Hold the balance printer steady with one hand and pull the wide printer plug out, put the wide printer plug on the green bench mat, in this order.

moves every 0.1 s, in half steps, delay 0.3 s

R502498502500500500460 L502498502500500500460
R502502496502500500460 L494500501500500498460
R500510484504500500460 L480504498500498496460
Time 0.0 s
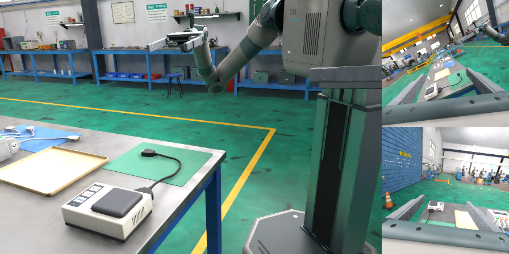C519 R480516491460511409409503541128e529568608 L561528391414507551550527582128e678573391

R500524466506500497476 L455508495499496492460
R498538446510500495500 L433516491499494488460
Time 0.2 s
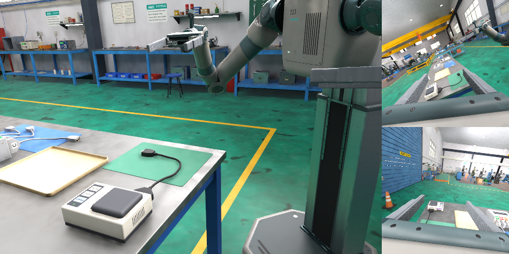C519 R480517491460512409409502541098e529568608 L560528391414507551551527582088e678573391

R498552426513500495500 L406522488498490482477
R496562410517500492500 L386528484498488478500
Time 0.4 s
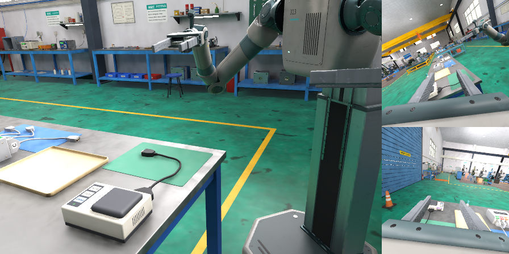C519 R480517490460513409409502541075e528568607 L559528391414508550551527582054e678572390

R497570400521500492500 L373532484497486476500
R496574394523500491500 L367534482499486474500
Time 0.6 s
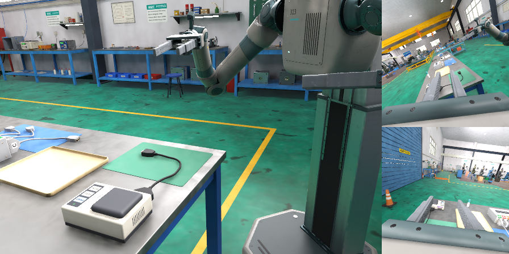C519 R479521485460515410409502541074e527570604 L553530390414511549550525583025e676571387

R496574394523500491500 L365536482499486474500
R496574394523498491500 L365538482497486474500
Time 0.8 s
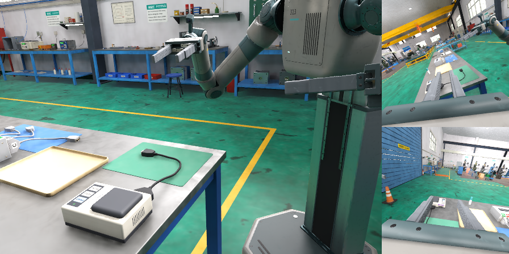C519 R479527476461522411409502541074e523573592 L541533388413518546549522584025e669566375

R497576396521498492500 L365540482497484474500
R497576396521498492500 L367542482497484474500
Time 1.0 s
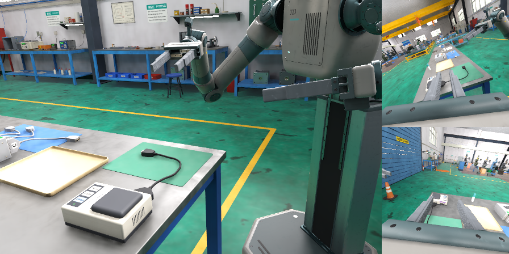C519 R478533467461528412409502541074e520575583 L530536387413524543548518586025e662561367

R497578398521500492500 L367544482497484474500
R495576398521500492500 L369546482497486472500
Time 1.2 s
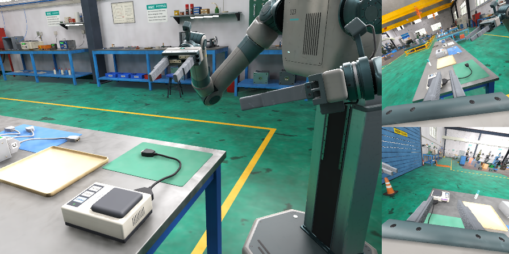C519 R478538461462533414409502541074e519575579 L522538386414529541547516587025e658559363

R495578398523500491500 L370550484497486472500
R493576398523500491500 L370552486497486472500
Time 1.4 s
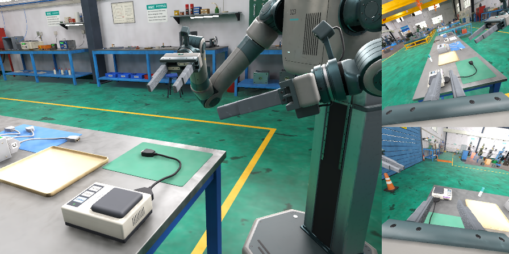C519 R477544452463539415408501540074e518576571 L511542384414535537544513589025e649554356

R493578398523500491500 L372556488497486474500e341522519
R493578400521500492500 L374560490497486474500
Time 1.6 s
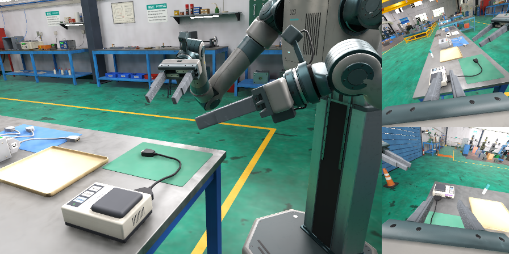C519 R477550444464545418409501540074e517576563 L501546383416542534542510590025e638553353

R491578400521500492500 L376568491497486474500
R491580402521500492500 L381574493497484472500
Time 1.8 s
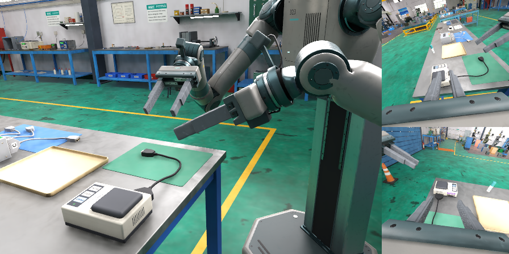C519 R476557435466551421409501540074e516576555 L491550381418548531539508592025e626553352

R490576407521500492500 L391580496497486474500
R489574415519500492500 L405582498497486476500
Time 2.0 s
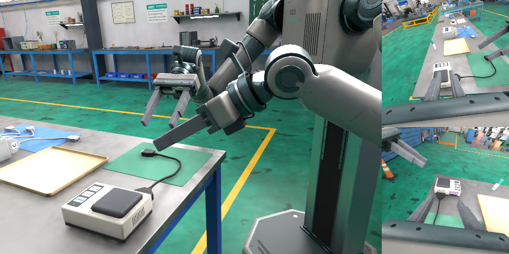C519 R475563427467556424409501540074e515575547 L481555380421554528536505593025e614555354

R488564429515500494500 L426578500498488480500
R488554443513500495500 L446572504498490482500
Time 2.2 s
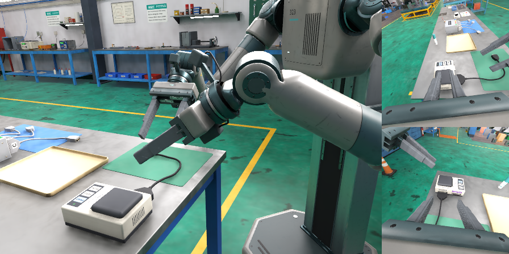C519 R474570419468562428408500540074e515573539 L471562379424560525533503594025e602556357

R489542459510500497500 L464558504498492486500
R491530473508500497500 L478542504
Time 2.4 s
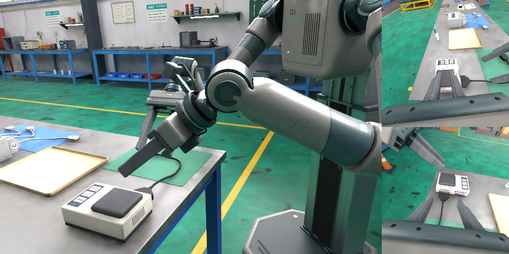C519 R473576412470566431408500540074e515571532 L463568379427565522530501595025e593556360

R496518484 L489526505497496494500
hold
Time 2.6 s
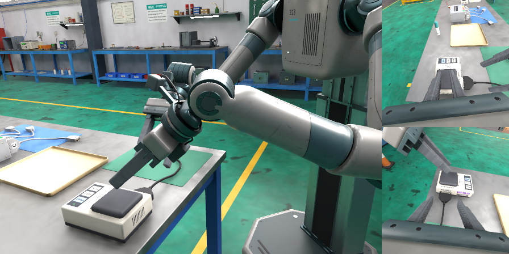C519 R472581406471570434408500540074e515569525 L458575379430569520527500596025e586557364

L498504504
R500498502 L500500504500500500500
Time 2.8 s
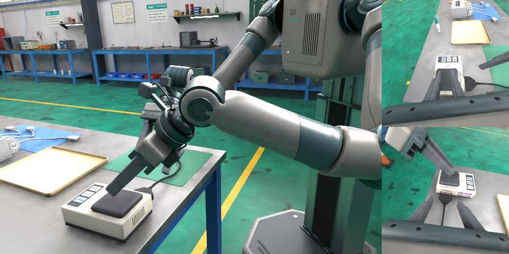C519 R471583404472571436408500540074e515568523 L457578379431570519526500596025e584557365

hold
hold
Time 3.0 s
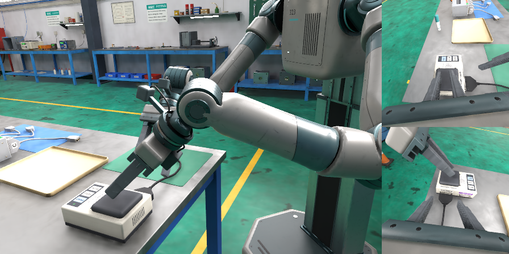C519 R471584404472571436408500540074e515568522 L457579379432571518526500597025e584557365

hold
hold
R502496504 L502496504
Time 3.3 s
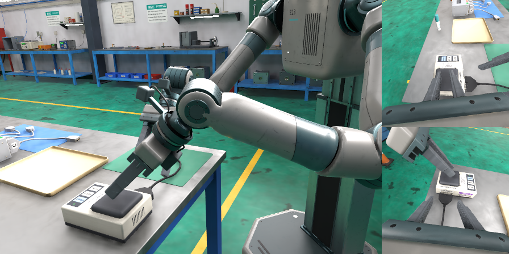C519 R471584404472571436408500540074e515568522 L457579379432571518526500597025e584558365

R502494504 L502494504
hold
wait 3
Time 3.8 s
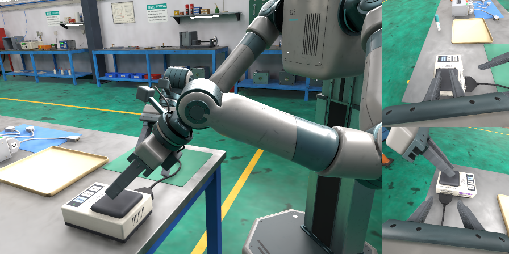C519 R471584404472571436408500540074e515568522 L457579379432571518526500597025e584558365

L502502504
L502510504
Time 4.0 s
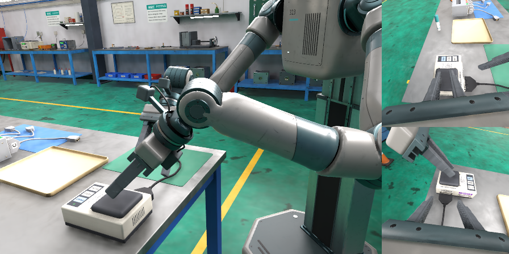C519 R471584404472571436408500540074e515568522 L457579379432571518526500597025e584557365

L502516504
L500520502
L500518502
